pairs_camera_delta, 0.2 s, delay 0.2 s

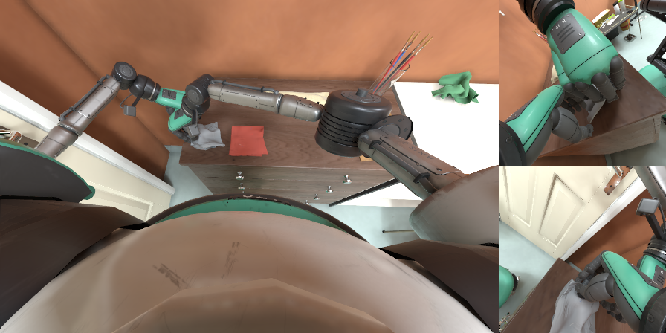R -209 -97 584, 5 38 92, -100 3 5, 0, tips 15 37 124, 21 50 125, 4 48 125, -12 47 122, -27 49 109. L -229 -172 630, 8 38 92, -99 11 4, 36, tips 15 -21 124, 21 -72 125, 4 -72 125, -13 -73 121, -28 -75 109. Base. Head 6 66. Camera 720, 0 -38 -92

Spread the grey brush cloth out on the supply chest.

R: position x=+0 y=+0 z=+0 thumb thumb_x=+2 thumb_y=+10 thumb_z=-3 index index_x=-1 index_y=-7 index_z=-2 middle middle_x=+1 middle_y=-2 middle_z=-1 ring ring_x=+0 ring_y=+1 ring_z=+0 little little_x=+0 little_y=+1 little_z=+0 | L: position x=-1 y=+6 z=+8 rotation rx=+0.2 ry=+0.3 rz=-0.2 thumb thumb_x=+0 thumb_y=+1 thumb_z=+0 index index_x=+0 index_y=+0 index_z=+0 middle middle_x=+0 middle_y=+0 middle_z=+0 ring ring_x=+0 ring_y=+0 ring_z=+1 little little_x=+0 little_y=+0 little_z=-1 | base forward=+0 left=+0 turn_left=+0.0
